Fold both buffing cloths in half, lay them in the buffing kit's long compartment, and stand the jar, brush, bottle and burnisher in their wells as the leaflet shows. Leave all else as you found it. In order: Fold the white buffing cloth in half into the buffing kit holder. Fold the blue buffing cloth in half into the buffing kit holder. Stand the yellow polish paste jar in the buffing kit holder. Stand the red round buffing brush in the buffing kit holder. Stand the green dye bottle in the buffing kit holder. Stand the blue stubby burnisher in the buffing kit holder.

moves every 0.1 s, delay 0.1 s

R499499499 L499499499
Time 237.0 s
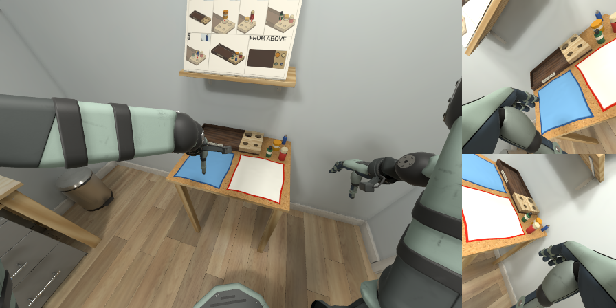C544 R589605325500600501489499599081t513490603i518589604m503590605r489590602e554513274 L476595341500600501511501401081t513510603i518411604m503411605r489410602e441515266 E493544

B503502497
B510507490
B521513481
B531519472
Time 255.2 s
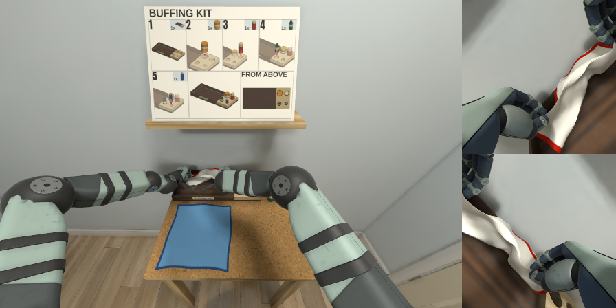C539 R488645378495595530501470595000t513541602i518552605m503549605r489546602e531565302 L446645379506595530499530405000t514458601i518446604m504447604r490448602e407565294 E500538

R500508483493500500500 L500508482494500500500
R501504490 L501504489496500500500
hold
hold
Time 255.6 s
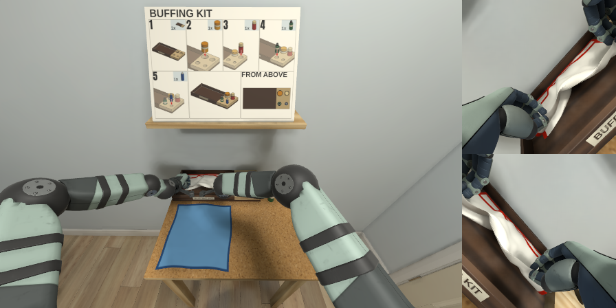C538 R488648373495597523501477597000t513541602i518552605m503549605r489546602e532565302 L445649373506597523499523403000t514458601i518446604m504447604r490448602e406565293 E500538

R501499499
hold
hold
L502498500
R502499499
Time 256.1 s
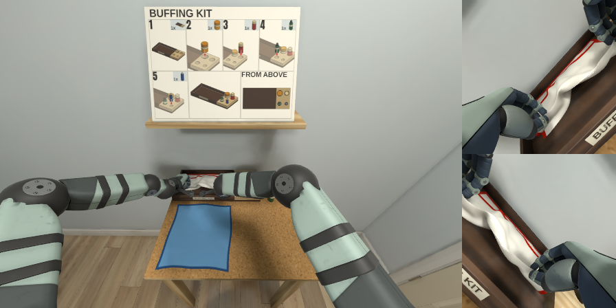C538 R488648373495597523501477597000t513541602i518552605m503549605r489546602e532565302 L445648373506597522499522403000t514458601i518446604m504447604r490448602e406565294 E500538

hold
R502499499
hold
L501499499
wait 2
Rt500499500i500497499m500500499r500502500 Lt499503501i500502500m500500501r500499500
Rt500490502i500501500m500504500r500507500 Lt499512503i500500501m500499501r500497500
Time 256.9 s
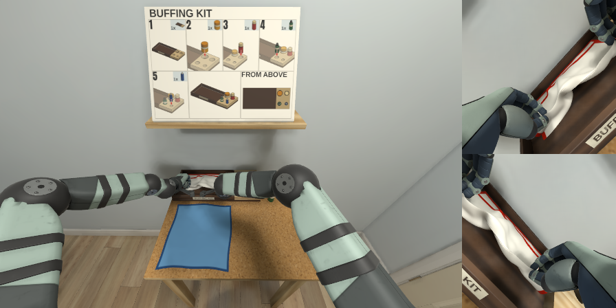C538 R488648373495597523501477597000t513540602i518552605m503549605r489546602e532564302 L446648373506597522499522403000t514459601i518446604m504446604r490448602e406565294 E500538

Rt499483502i500503500m500507500r500508500 Lt499518503i500499501m500498501r500496500
Rm500506501r500508500
Li500499500
Rt500496500
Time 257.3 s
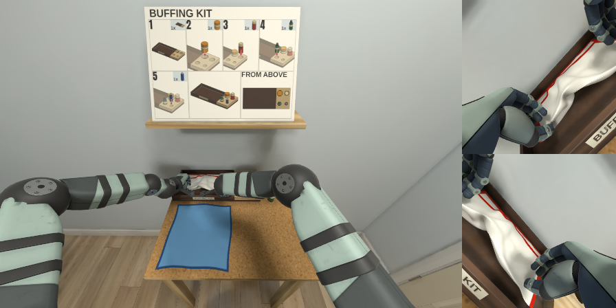C538 R488648373495597523501477597018t512525604i518555605m503555605r489556602e532564302 L446648373506597522499522403018t513475604i518445605m504445605r490444602e406565294 E500538

hold
R501497499 L501497499
R501489498498500500500 L501489499499500501500
R501480496496501500500 L501480496497501501500
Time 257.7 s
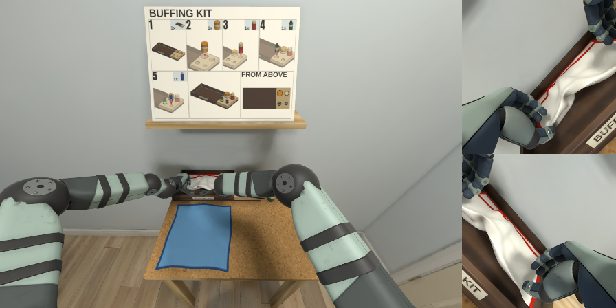C539 R488646373495597522501478598019t512523604i518555605m503555605r489556602e533563301 L446647373506597522499522402019t513476604i518445605m504445605r490444602e406564293 E500538

R502473485494501499500 L501473486494501502500
R502472472493501499500 L500472473492501503500
R502482459493501499500e508477494 L500482460492501503500
R502494451493501498500e507484495 L500494452493501502500
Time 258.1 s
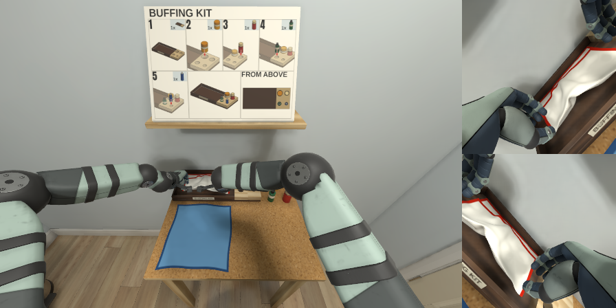C538 R489637362497599513503487599020t512523604i518555605m503555605r489556602e535553299 L446637363503599512497512401019t513476604i518445605m504445605r490444602e403555288 E500538

R502501449493501498500 L499501450494500502500
R502504449494501499500 L499504450494500502500e486496486
R502508450495501499500 L501508451494501502500e488500489
R503514452495501499500 L501513453495501502500
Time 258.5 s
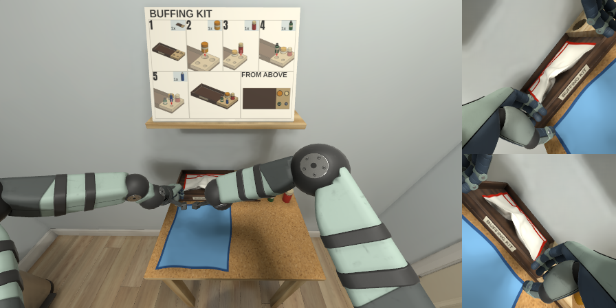C538 R489638343498600505504495600020t512523604i518555605m503555605r489556602e536548297 L445639344501600505496505400019t513476604i518445605m504445605r490444602e398553283 E500538

R502523460496500499500 L500522460
R501529469 L501528471498500500500
R501527480499500500500 L501527481
R501520488 L501520488
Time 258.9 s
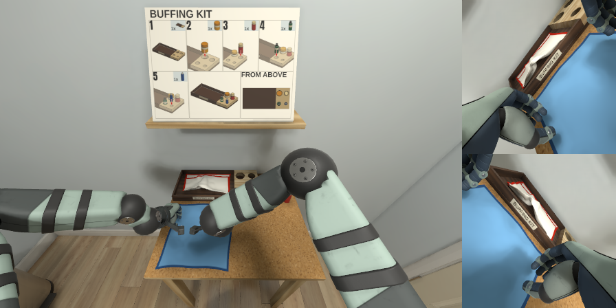C538 R489648327500600500504500600020t512523604i518555605m503555605r489556602e532551298 L445649329500600500495500400019t513476604i518445605m504445605r490444602e395556282 E500538

R501510494 L501509493
R501502496 L501502497
hold
R501499499
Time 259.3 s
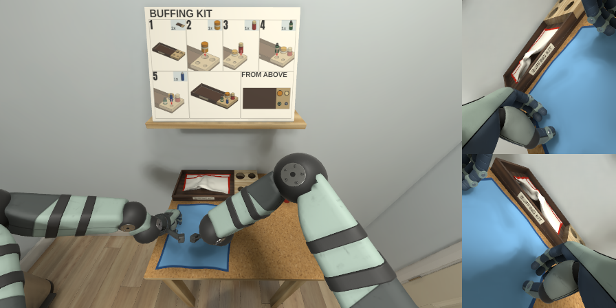C538 R490652325500600500505500600020t512523604i518555605m503555605r489556602e530554298 L445653327500600500495500400019t513476604i518445605m504445605r490444602e395559283 E500538

hold
hold
R501500500
hold
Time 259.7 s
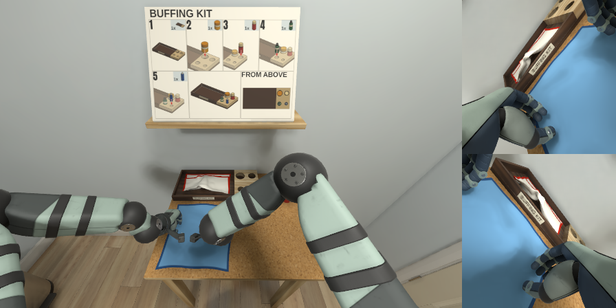C538 R490652325500600500505500600020t512523604i518555605m503555605r489556602e530554298 L445653327500600500495500400019t513476604i518445605m504445605r490444602e395559283 E500538

hold
hold
R500501499t500496500i500504500m500504500r500503500 L500500499t500504500i500496500m500496500r500496500
R499503499t500493500i500507500m500507500r500507500 L500502499t500508500i500493500m500493500r500493500
R499505499t500490500i500510500m500510500r500510500 L500505500t500510500i500490500m500490500r500490500
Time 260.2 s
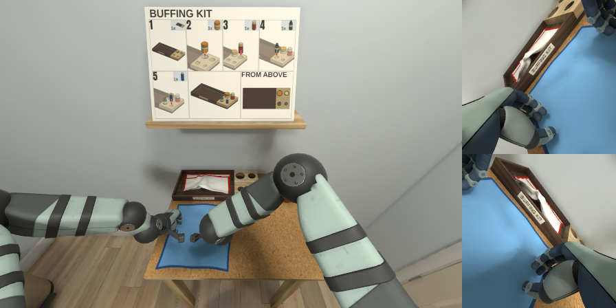C538 R489653325500600500505500600026t512520604i518558605m503559605r489559602e530555298 L445653327500600500495500400026t513480604i518441605m504441605r490441603e395559283 E500538

R500506499t500489500i500511500m500511500r500511500 L500506500t500511500i500489500m500489500r500489500
R501506499t500488500i500511500m500511500r500511500 L500505499t500512500i500489500m500489500r500489500
R501504499t500489500i500510500m500510500r500510500 L501504499t500511500i500490500m500490500r500490500
R501503499i500507500m500507500 L501503499
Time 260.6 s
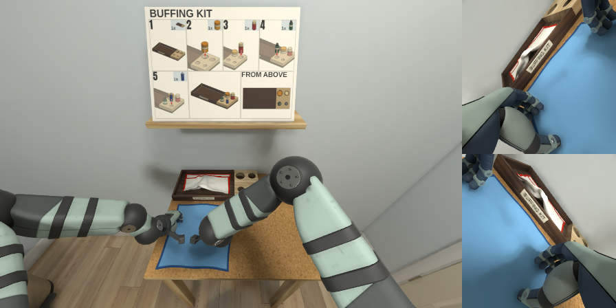C538 R489656325500600500505500600053t512507604i518572605m503572605r489573602e529557299 L445656327500600500495500400053t512493604i518428605m504428605r490427603e395561284 E500538

L501502499
R501501499 L501501499
R501501499 L501501499
R501502499 Lm500499500
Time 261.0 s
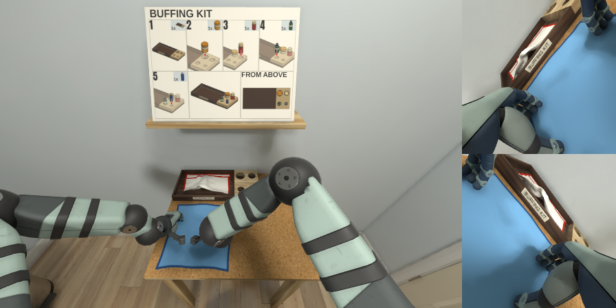C538 R489656326500600500505500600060t512503604i518575605m503576605r489576602e529557299 L445656327500600500495500400059t513497604i518425605m503425605r490424603e395561284 E500538

R501502499
Lm500499500
R501502499 Lm500499500
hold
Rt501500500 Lm500498501
hold
Rt501505500i500496500m500496500r500497500 Lt500496500i500504500m500503501r500502500
R501502498500500500500t500506500i500494500m500495500r500495500 Lt500494500i500505500m500505500r500504500
L501501499500500500500i500505500
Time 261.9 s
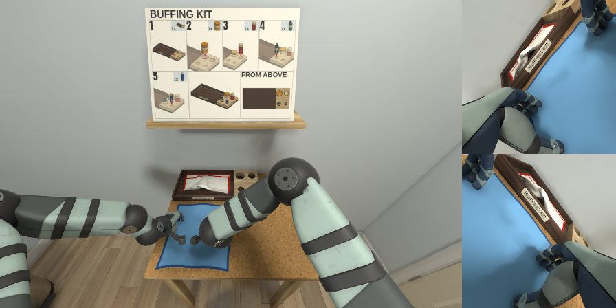C538 R489657326500600501505499600059t512503604i518574605m503575605r489575602e528558299 L445656327500600501495501400057t513495604i518427605m503425605r490425603e395562285 E500538

R501501498t500506500i500494500r500495500 Lt500495500i500505500m500505500r500504500
R501501499t500506500i500495500m500495500r500495500 Lt500495500i500505500m500505500r500504500
Rt500506500i500495500m500495500r500495500 L500501498i500505500r500504500
Rt500506500i500495500m500495500r500495500 Lt500495500i500505500m500505500r500505500
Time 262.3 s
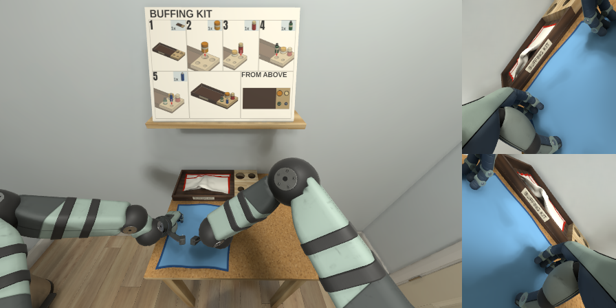C538 R489657326500600501504499600052t512506604i518568605m503572605r489568602e528557299 L445656327500600501495501400048t513490604i518433605m503427605r490430603e395562284 E500538

Rt500506500i500495500m500495500r500495500 Li500505500r500505500
Rt500506500i500495500m500495500r500495500 Lt500496500i500505500m500505500r500505500
Rt500506500i500495500m500495500r500495500 Lt500496500i500505500m500505500r500506500
Ri500495500m500495500r500495500 Lt500496500i500505500r500506500
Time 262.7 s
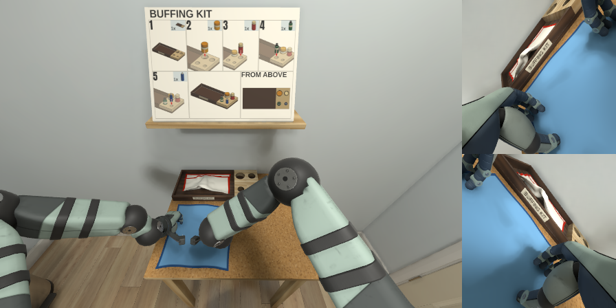C538 R489657326500600501505499600045t512509604i518564605m503569605r489562602e528557299 L445656327500600501495501400042t513488604i518438605m503428605r490436603e395562284 E500538

Rt500505500i500495500m500495500r500495500 Lt500496500i500505500m500505500r500506500
Rt500505500i500494500m500495500r500495500 Lt500495500i500505500m500505500r500506500
Rt500505500m500495500r500495500 Li500506500m500505500r500506500
Rt500505500i500498499m500495500r500495500 Lt500495500i500506500m500505500r500506499
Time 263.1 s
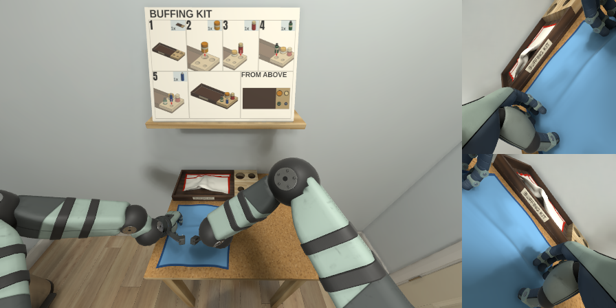C538 R489656326500600501505499600038t512513604i518563606m503562605r489556602e528557299 L445656328500600501495501400036t513485605i518442606m503431605r490444603e395562284 E500538

Rt500505500m500495500r500495500 Lt500495500i500508500m500505500r500506499
Rt500505500m500495500r500495500 Lt500495500i500503499m500505500r500506500
Rt501505500m500495500r500495500 Lt500495500m500505500
Rt501505500i500501500m500495500r500495500 Lt500495500m500505500r500505500
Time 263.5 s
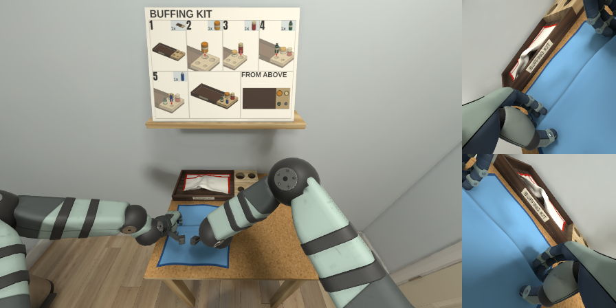C538 R489657326500600501504499600031t512516605i518562605m503557605r489550602e528557299 L445656328500600501496501400026t513479605i518443606m503438605r490451602e395562284 E500538

Rt501506500m500495500r500494500 Lt500495500m500505500r500506500
R501501499t501507500m500494500r500494500 L501501498t500494500m500505500
Rt500502500m500494500r500494500 Lt500494500m500506500r500505500
Ri500501500m500494499r500494500 Lt500493500m500506500r500506500
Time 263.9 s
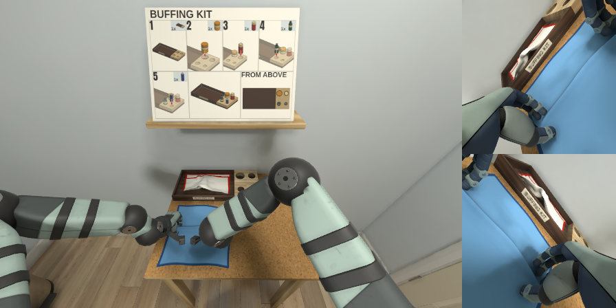C538 R489656326500600501504499600028t512518605i518562605m503553606r489544603e528557299 L445656327500600501495501400020t513476605i518445605m503442606r490456603e395562284 E500538

Rm500493499 Lt500492499m500506500
R501502499m500494499 Lt500497499m500506500
Rm500495500 Lm500506500
Rm500495500 L500501500t500498499m500506499
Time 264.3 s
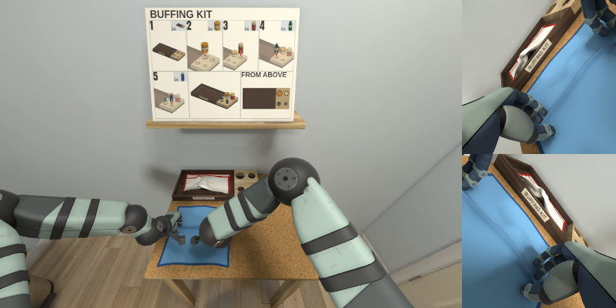C538 R489656326500600501504499600024t512518605i518563605m503545605r489538603e528557299 L445656327500600500495500400014t512474605i518445605m503449606r490462603e395562285 E500538

Rm500495500 Lm500506499
Rm500495500 Lt500496499i500501500m500501499r500492500
R501501498t501508499i500499500m500499499r500509500 Lt501492498i500504499m500501499
Rt501513498i500496500m500499499 L501501499t501488497i500506499m500502499
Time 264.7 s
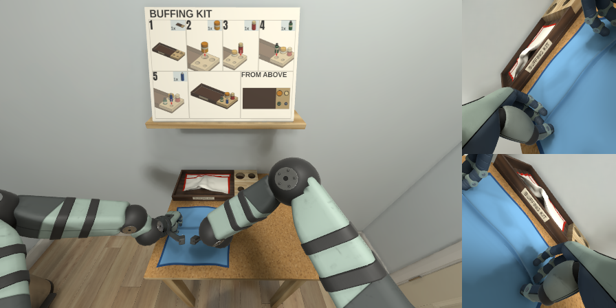C538 R489656326500600501505499600022t512517605i518563605m503541606r489538603e528557299 L445656327500600501495501400009t513471604i518446605m503453605r490459602e395562284 E500538

Rt501517496i500493499m501498498 Lt501489497m500503499
Li499504499m500503499r500499500
R501501500t501511497i500496499m500497499r500499500 L501501499t500495498i499504499m500503499r500501500
Rm500497499r500499500 Lt500495498
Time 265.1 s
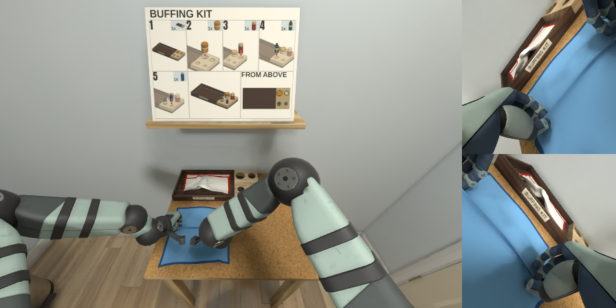C538 R489657325500600500504500600008t513528603i518557604m504540604r489547603e528557299 L445657327500600501495501400000t514463603i518450605m503454604r490455602e395562284 E500538

Li500504499
Ri500499500r500499500
Rm500496499
Rt500505499
R501500499i500499501 L500500498
R501498499t500506498i500498500m501496498r500499500 L500498498
